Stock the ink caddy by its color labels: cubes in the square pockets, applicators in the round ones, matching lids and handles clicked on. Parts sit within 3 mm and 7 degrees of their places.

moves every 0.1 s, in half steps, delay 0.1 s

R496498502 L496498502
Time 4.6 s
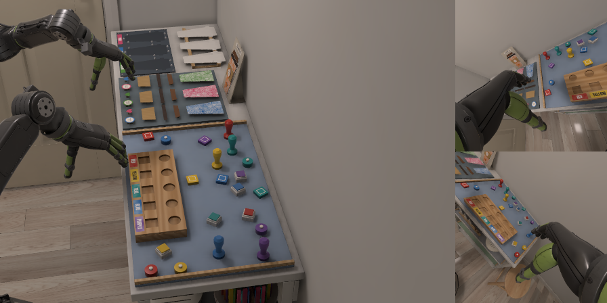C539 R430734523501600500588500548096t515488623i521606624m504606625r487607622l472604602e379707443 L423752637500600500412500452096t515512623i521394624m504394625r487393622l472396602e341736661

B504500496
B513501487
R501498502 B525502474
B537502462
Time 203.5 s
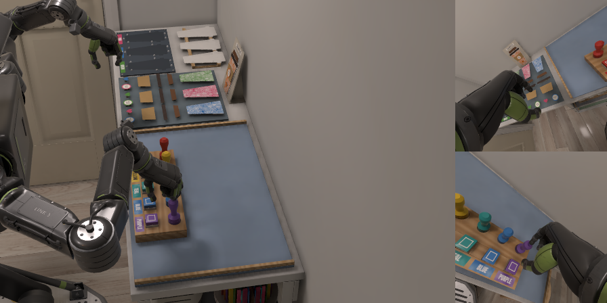C539 R464785553495600501599505516024t515518624i515571624m507543574r490540566l479539559e437744472 L414759674501600499404501471027t515482624i515424626m506456574r490460566l478461559e330745699

R493516494i500510503
R496492495i500510502
R501478497i500508501
R501466497i500503500
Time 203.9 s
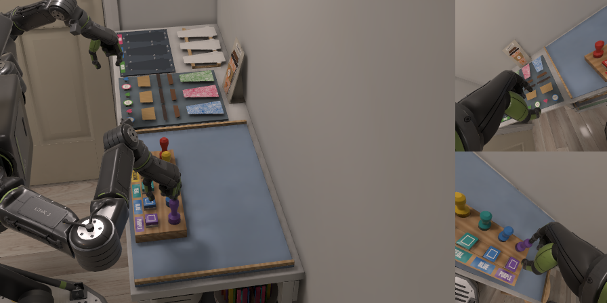C539 R463784552492600499598508516028t515518624i516579627m507543574r490540566l479539559e437742472 L415760674501600499404500471027t515482624i515424626m506456574r490460566l478461559e330745699

R499460498i499496499
R497462499i499494499
R499472498i500495499
R501482497
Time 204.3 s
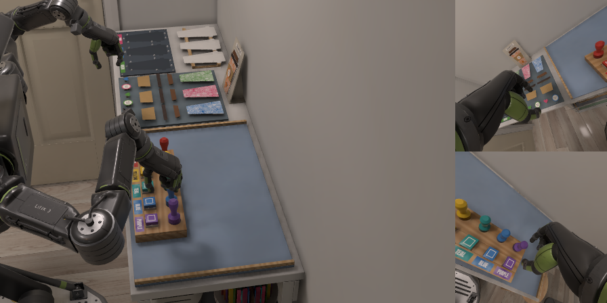C539 R463777552490599499598510516027t515518624i515578626m507543574r490540566l479539559e438739473 L415759674501600499404500471027t515482624i515424626m506456574r490460566l478461559e330745699

L501498497
R499496498
hold
hold
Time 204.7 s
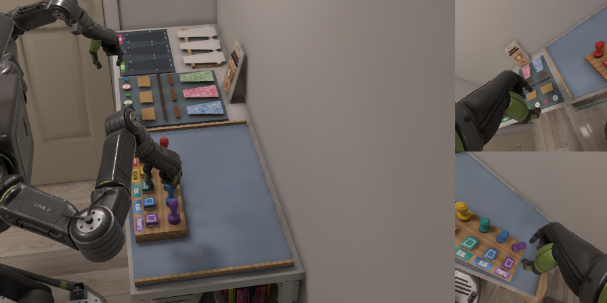C539 R464774552489599499598511516026t515518624i515576626m507543574r490540566l479539559e438737473 L415759674501600499404500471027t515482624i515424626m506456574r490460566l478461559e330745699

hold
R496492491t500488501i500512500
R489486481499502498500t500481501i500519500
R481478467500504496500t500483500
R475472454502506495500
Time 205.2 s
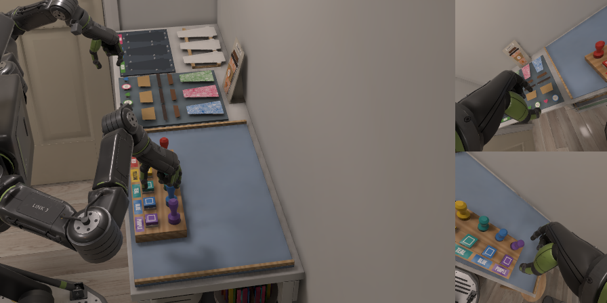C539 R462772550490600498598510515047t515505625i515590626m507543574r490540566l479539559e437737472 L415760674501600499404500471027t515482624i515424626m506456574r490460566l478461559e330745699

R467468440501508493500
R461466432499508494500
R460464428499508494500
R460466428501510493500
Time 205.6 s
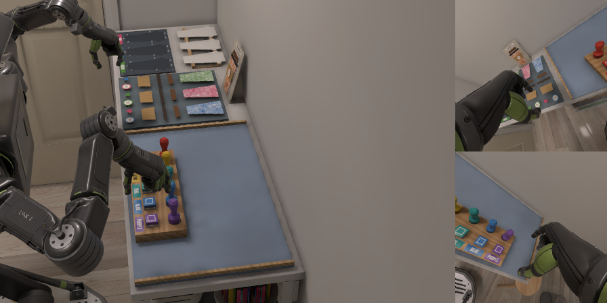C539 R454764535496600500600504509055t515499624i515595626m507543574r490540566l479539559e426734458 L415759674501600499404500471027t515482624i515424626m506456574r490460566l478461559e330745699

R465472435499508494500
R470478446500506496500e445494459
R479488461501506497500
R487496475499504498500
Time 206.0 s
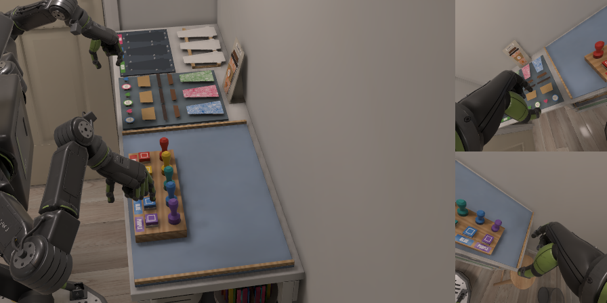C539 R448760524501600501600499504055t515499624i515595626m507543574r490540566l479539559e416734450 L415759674501600499404500471027t515482624i515424626m506456574r490460566l478461559e330745699

R495500489
hold
hold
hold
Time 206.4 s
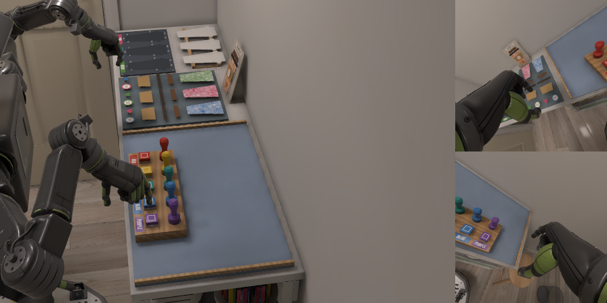C539 R446760522501600500600499503055t515499624i515595626m507543574r490540566l479539559e413734448 L415759674501600499404500471027t515482624i515424626m506456574r490460566l478461559e330745699

hold
R502500499
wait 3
R504500509t500512500i500489500
R508504523501498502500
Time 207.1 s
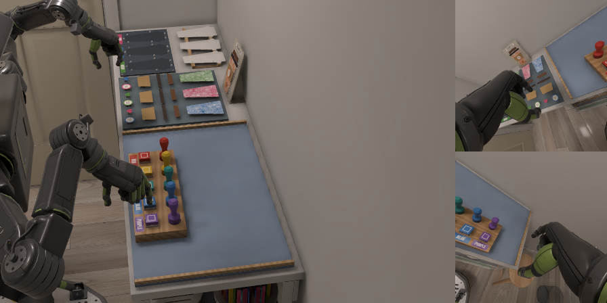C539 R447760522501600500600499503054t515500624i515594626m507543574r490540566l479539559e413734448 L415759674501600499404500471027t515482624i515424626m506456574r490460566l478461559e330745699

R514512542500496504500t500511500i500490500
R520522557500496504500t500510500i500490500
R525530572500494504500t500502500i500498500
R525536583500492504500t501507499i501493499m500500498r500501498l500500498
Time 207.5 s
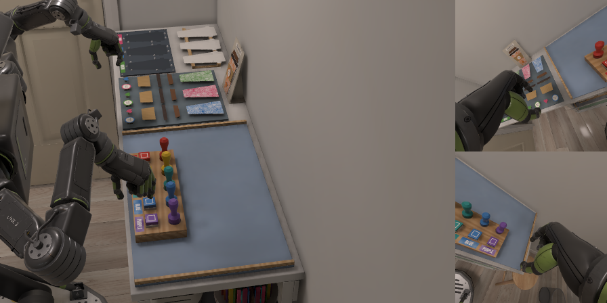C539 R450763532498600500600502505032t515514625i515579626m507543574r490540566l479539559e422733455 L415759674501600499404500471027t515482624i515424626m506456574r490460566l478461559e330745699

R526538585501492506500t500502500i500496500m499500500r500500501l501500500
R526540585501492506500t500503500r500500501l500500501
R526540585500494504500t500503500i500496500r500500501l500500501
R525540583500494504500t500501500i499500500
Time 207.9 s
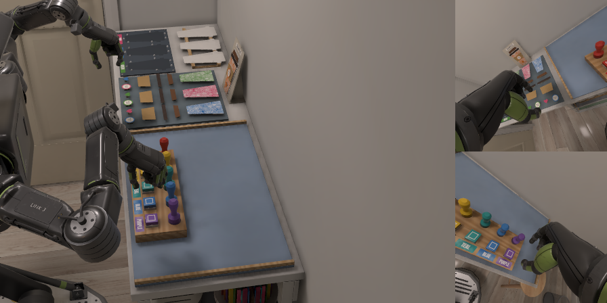C539 R456772551493600499599507511027t515518624i515575626m506543574r490540566l479539560e436735471 L415759674501600499404500471027t515482624i515424626m506456574r490460566l478461559e330745699

R523536573501494506500
R519532559502494504500
R512524538501496502500
R505516522
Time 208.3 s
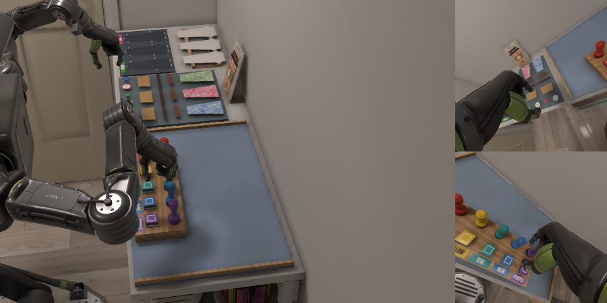C539 R461780567489599498598511515026t515519624i515575626m506543574r490540566l478539560e444739486 L415760674501600499404500471027t515482624i515424626m506456574r490460566l478461559e330745699

R502508510
R501502502
hold
hold
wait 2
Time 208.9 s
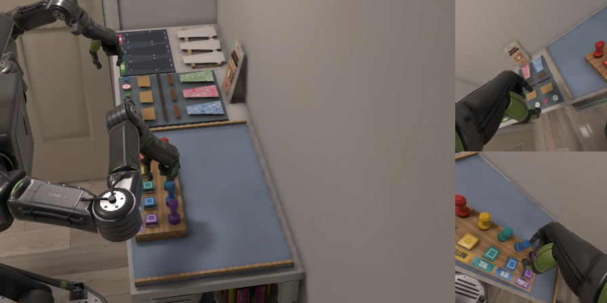C539 R461782569489599498598511516026t515519624i515575626m506543574r490540566l478539560e446740489 L415759674501600499404500471027t515482624i515424626m506456574r490460566l478461559e330745699

hold
R497496497
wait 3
R498504496501498502500
R498510496
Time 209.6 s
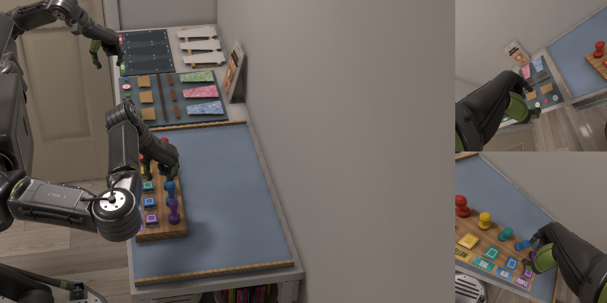C539 R461782569489599498598511516026t515519624i515575626m506543574r490540566l478539560e445740489 L415759674501600499404500471027t515482624i515424626m506456574r490460566l478461559e330745699

R498512496
R499512498502500499500
R497516499
R497522497
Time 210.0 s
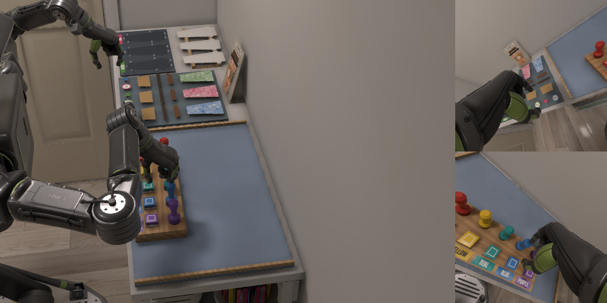C539 R461784569489599499598511517026t515519624i515575626m506543574r490540566l478539560e445741488 L415759674501600499404500471027t515482624i515424626m506456574r490460566l478461559e330745699

R497530497i500501500
R496538495
R494542496
R492544497i500505501
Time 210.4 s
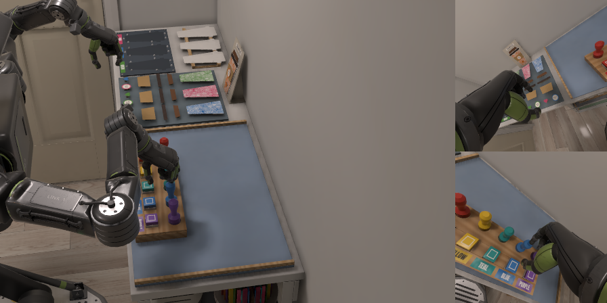C539 R461785569492600501598507516024t515518624i515572624m506543574r490540566l478539560e445742488 L414759674501600499404501471027t515482624i515424626m506456574r490460566l478461559e330745699

R491544495i500506502
Ri500507503
Ri500507503
Ri500509503
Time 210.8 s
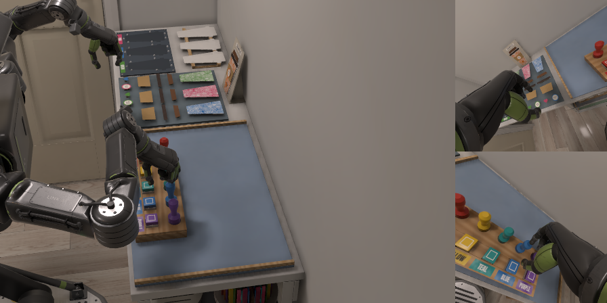C539 R462785569494600501599505516024t515518624i515571623m506543574r490540566l478539560e445743488 L414759674501600499404501471027t515482624i515424626m506456574r490460566l478461559e330745699

R491538495t500494500i501516503
R494514496t500482500i501531501
R496490495t500482500i502535499
R499484492495500509500i502528496m501500500
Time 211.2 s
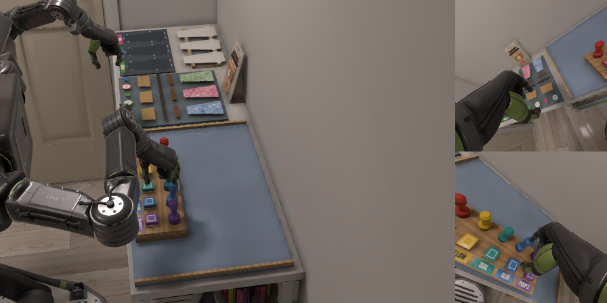C539 R461784569492600500598508517046t515508625i515593626m506543574r490540566l478539560e445742488 L414759674501600499404500471027t515482624i515424626m506456574r490460566l478461559e330745699

R495474485i501509497
R487468464500502500500i498492502e487478471
R480462443501506497500i498487503e478478451
R476458425500508496500i499488502e469480439
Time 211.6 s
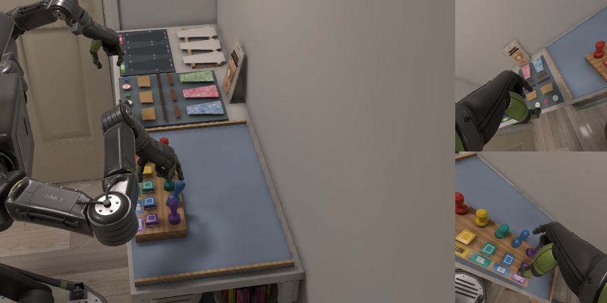C539 R459779563491600499598509515059t515499624i516603624m507544574r490540566l478539560e444739485 L415759674501600499404500471027t515482624i515424626m506456574r490460566l478461559e330745699

R474456415499506494500e458480424
R472456412499506494500i500498500
R471456410499508494500
R471456410499508494500
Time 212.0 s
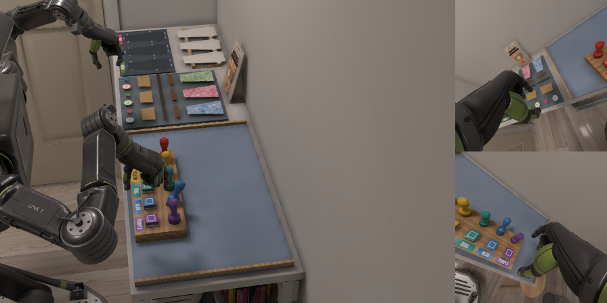C539 R454770545495600500599505510055t515499624i515594625m507544574r490540566l478539560e435734469 L415759674501600499404500471027t515482624i515424626m506456574r490460566l478461559e330745699

R472458412499508494500
R476464421500506496500
R479472433500506496500
R485482452
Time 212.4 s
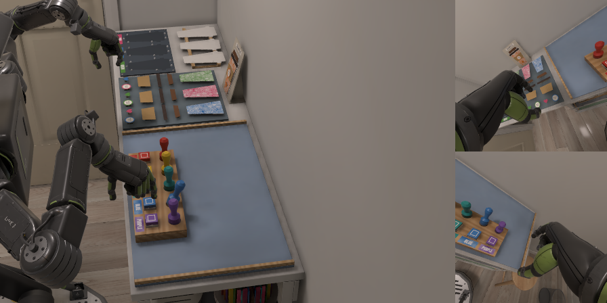C539 R448761527500600501600500504055t515499624i515594625m507544574r490540566l478539560e420734453 L415759674501600499404500471027t515482624i515424626m506456574r490460566l478461559e330745699

R491490469499502498500
R497496484
hold
hold
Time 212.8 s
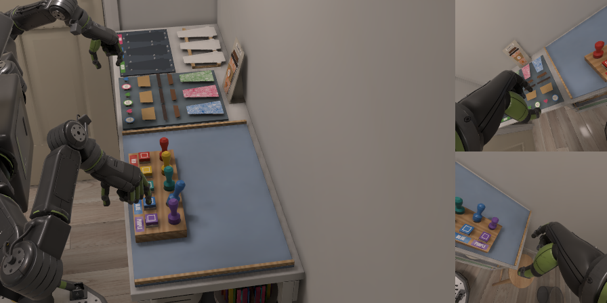C539 R446759521502600501600498503055t515499624i515594625m507544574r490540566l478539560e412735447 L415759674501600499404500471027t515482624i515424626m506456574r490460566l478461559e330745699

hold
hold
hold
R503500501
hold
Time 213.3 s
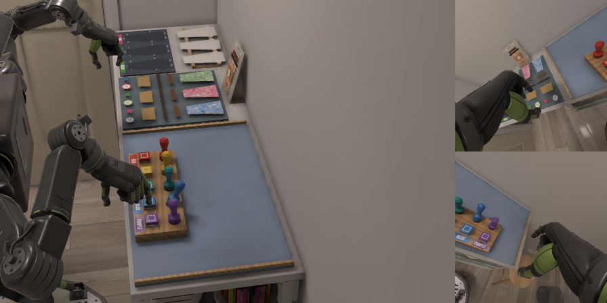C539 R446759521502600501600498503055t515499624i515594625m507544574r490540566l478539560e412735448 L415759674501600499404500471027t515482624i515424626m506456574r490460566l478461559e330745699

hold
hold
R506500508499504503500t500512500i500488500
R513502519498508505500
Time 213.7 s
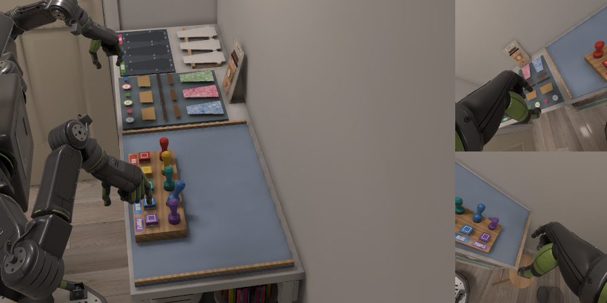C539 R447760522501600500600499502054t515500624i515594625m507544574r490540566l478539560e413735448 L415759674501600499404500471027t515482624i515424626m506456574r490460566l478461559e330745699

R522510536496512506500t500512500i500489500
R529520551495518509500t500510500i500490500e565470559
R537526565495524513500t500503500i500496500e570454579
R540530572493526514500t500501500i500496500e566444591
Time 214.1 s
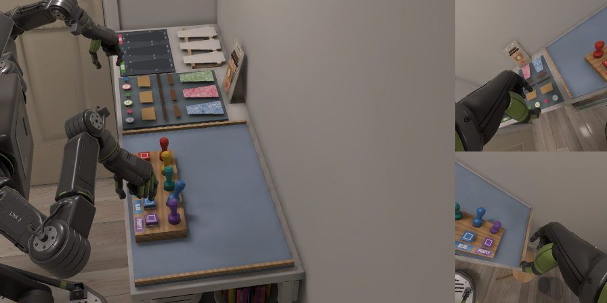C539 R452763531495600498599505491031t515515624i515578626m507544574r490540566l478539560e424731457 L415759674501600499404500471027t515482624i515424626m506456574r490460566l478461559e330745699

R542534576491526515500t500502500i500498500e557438600
R544534575493528514500t500503500e548448604
R543534573493528514500i500496500e540460607
R543534573493528514500t501508499i501490499m500500498r500500498l501500498e539480608
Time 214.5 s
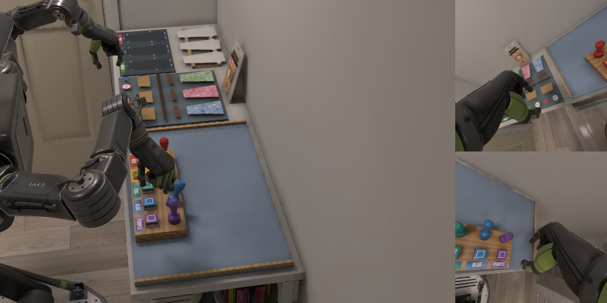C539 R461770547482598494594515470028t515517624i515575626m507544574r490540566l478539560e437719479 L415760674501600499404500471027t515482624i515424626m506456574r490460566l478461559e330745699

R543536573493528514500t500501500i500501500m499500500r500500501l501500500e534492612
R542538571493528514500r500500501e527498611
R537534565494524511500m500500501r500500501l500500501e519510599
R530528553497520508500
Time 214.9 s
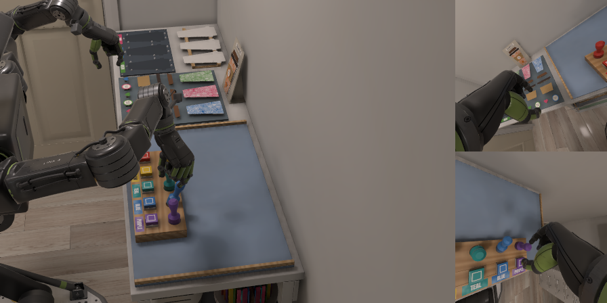C539 R470778564470595493583523449025t515519624i515575626m506543574r490540566l479539559e444716503 L415759674501600499404500471027t515482624i515424626m506456574r490460566l478461559e330745699

R522522534498514505500
R513514519499508503500
R503508507
R501502502500502500500
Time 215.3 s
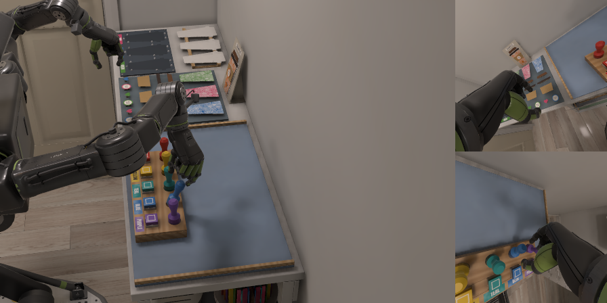C539 R474783571465593494577525442026t515518624i515576626m506543574r490540566l479539560e446720516 L415760674501600499404500471027t515482624i515424626m506456574r490460566l478461559e330745699

hold
hold
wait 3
R497496497
hold
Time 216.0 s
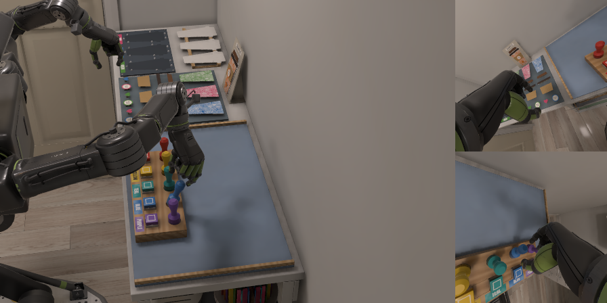C539 R474783571465593494577525441026t515518624i515576626m506543574r490540566l479539560e446720517 L415760674501600499404500471027t515482624i515424626m506456574r490460566l478461559e330745699

hold
R498498496
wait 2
R499506498
R502514499
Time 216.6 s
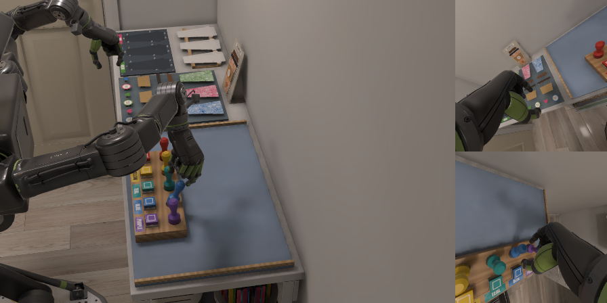C539 R474783571465593494577525441026t515518624i515576626m506543574r490540566l479539560e446720517 L415760674501600499404500471027t515482624i515424626m506456574r490460566l478461559e330745699

R502520499501498502500
R499522498
R498518496500500500500
R498510496
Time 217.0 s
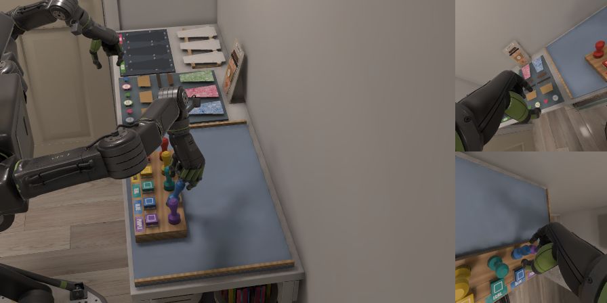C539 R474787571464593494577526442026t515518624i515576626m506543574r490540566l479539560e447723517 L415760674501600499404500471027t515482624i515424626m506456574r490460566l478461559e330745699

R499504498
hold
hold
hold
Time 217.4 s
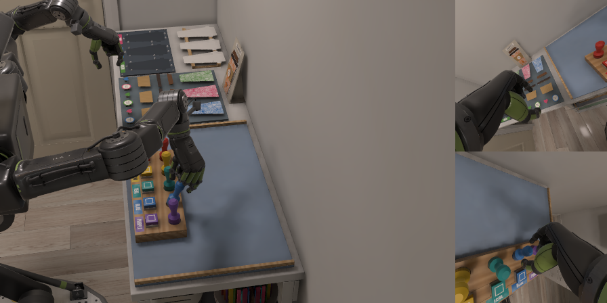C539 R474789571464593494577526442026t515518624i515576626m506543574r490540566l479539560e447724517 L415760674501600499404500471027t515482624i515424626m506456574r490460566l478461559e330745699

Rt500513500i500488500
hold
Rt500513500i500487500
Rt500504499i500495499
Rt501508497i501491497m500500498r500500498l500500498
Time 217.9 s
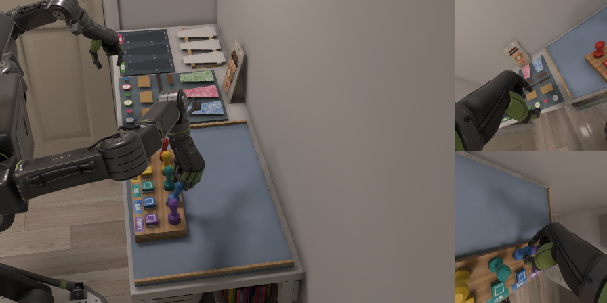C539 R474789571464593494577526442011t515529625i515566626m506543574r490540566l479539560e447724517 L415760674501600499404500471027t515482624i515424626m506456574r490460566l478461559e330745699

Rt501513495i502486495m500500497r500500497
R497492499t501514496m500500497r500500497l501500497
R497480499t501515496i502487496m500500497r500500497
R495474498500498496500m500500497r500500497l501501497
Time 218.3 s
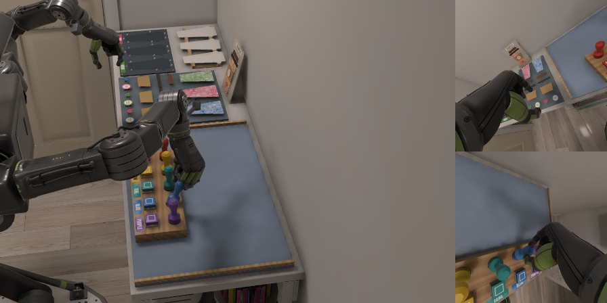C539 R474789571464593494577526442010t515529624i515564625m507544571r490540563l479539557e447723517 L415760674501600499404500471027t515482624i515424626m506456574r490460566l478461559e330745699

R489478496504494489500m500500497r500500497
R484484494505488482500m500500497r500500497l500500498
R481490491507484477500m500500497r500500497l500500498
R479496492508482474500
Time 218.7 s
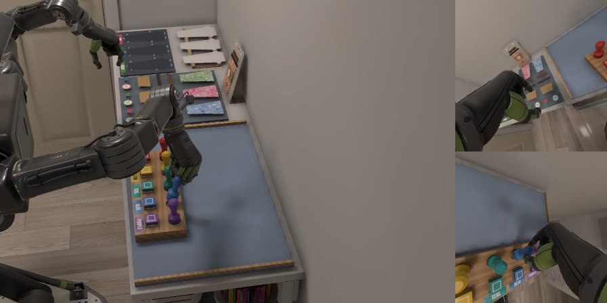C539 R473785571472596494582521446010t515529624i515564625m507544568r490540560l479540554e446720514 L415760674501600499404500471027t515482624i515424626m506456574r490460566l478461559e330745699

R479500492508482474500m500500497r500501498l500501498
R480500494507484475500
R482500493506486480500
R484504494506488484500m500501498r499501499l500501499
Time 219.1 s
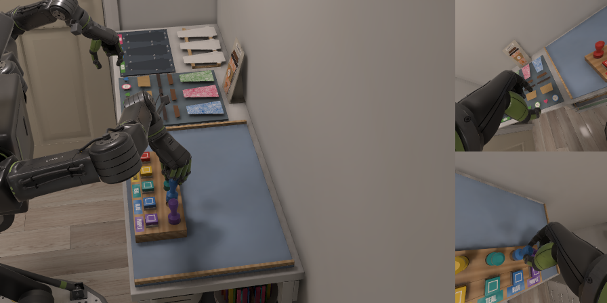C539 R469785570492600498591507458010t515529624i515564625m507544564r491541557l479541552e444717507 L415759674501600499404500471027t515482624i515424626m506456574r490460566l478461559e330745699

R489506496504492489500
R496504495502496495500
R499502498r500502499
hold
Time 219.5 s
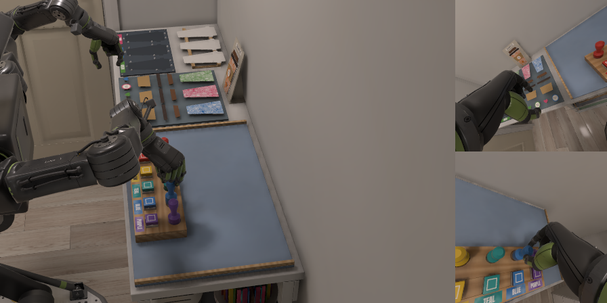C539 R467786569500600500594500465010t515529624i515564625m507545562r490541557l478542551e444717504 L415759674501600499404500471027t515482624i515424626m506456574r490460566l478461559e330745699

R499500498499500498500
hold
hold
hold
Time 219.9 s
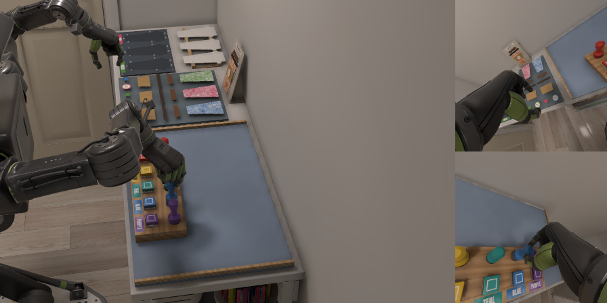C539 R467786569501600500594499465010t515529624i515564625m507545562r490543556l478542551e444717505 L415760674501600499404500471027t515482624i515424626m506456574r490460566l478461559e330745699

R497500499501500497500
R497502497502500495500
R497506497
R499508498
R499510498
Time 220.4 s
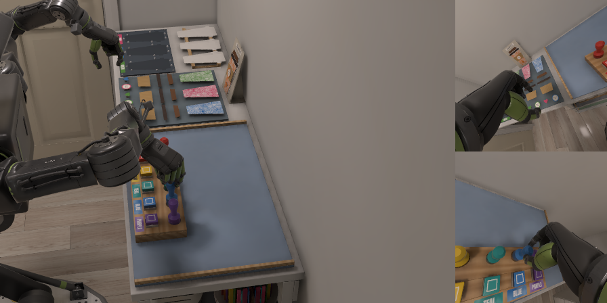C539 R467787569504600501594497465010t515529624i515564625m507545562r490543556l478542551e444717505 L415759674501600499404500471027t515482624i515424626m506456574r490460566l478461559e330745699

R499510498
R499508498
R499504498
hold
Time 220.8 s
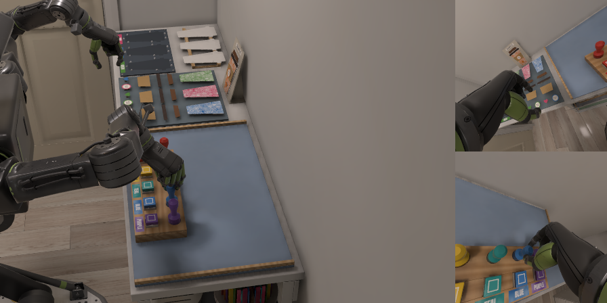C539 R467789569504600501594497465010t515529624i515564625m507545562r490543556l478542551e445718505 L415760674501600499404500471027t515482624i515424626m506456574r490460566l478461559e330745699

hold
R498502496
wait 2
R499500498t501510497i501490497
Rt500504499i500496499
R499498498t500499500i500501500
R498494496t500497500i500503500
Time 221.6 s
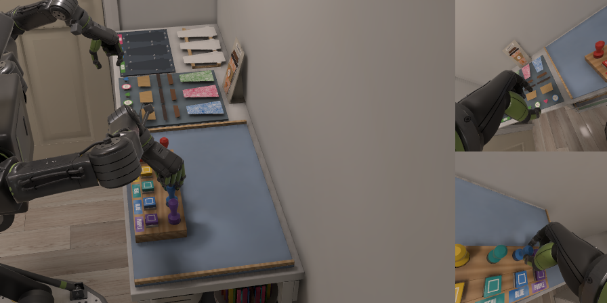C539 R467789569504600501594497465011t515529624i515565625m507545562r490543556l478542551e445718505 L415760674501600499404500471027t515482624i515424626m506456574r490460566l478461559e330745699

R498482496t500495500i500505500
R499468498t500489500i500510500m500499505r500498504l500498504
R499462498t500492500i500508500m500499506r500499503l500499503
R499462498m499500507r500498507l501498506
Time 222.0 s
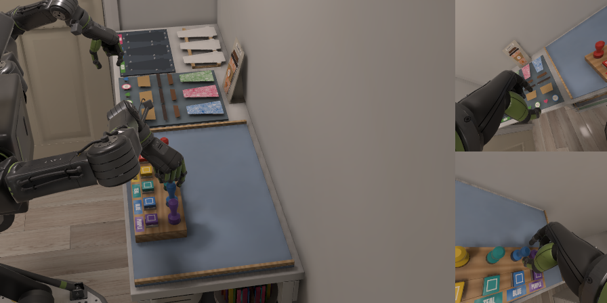C539 R467784569503600501594497465025t515520624i515575625m507544566r490542559l478540554e444715504 L415759674501600499404500471027t515482624i515424626m506456574r490460566l478461559e330745699

R499470498i500501500m499500506r500500504
R499482498m500500505r500500504l500500503
R499490498m500500504r500500502l500500502
Rm500500502r500500502l500500502
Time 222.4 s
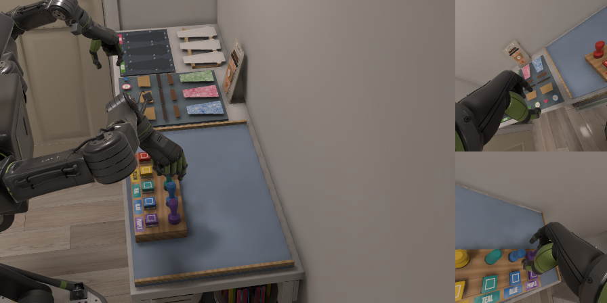C539 R467780569503600501594497465026t514518624i515576625m506544573r490541563l478539558e443714504 L415759674501600499404500471027t515482624i515424626m506456574r490460566l478461559e330745699

hold
Rr500499501
Rr500499501
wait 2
R496496506501496502500
R493492518501492502500
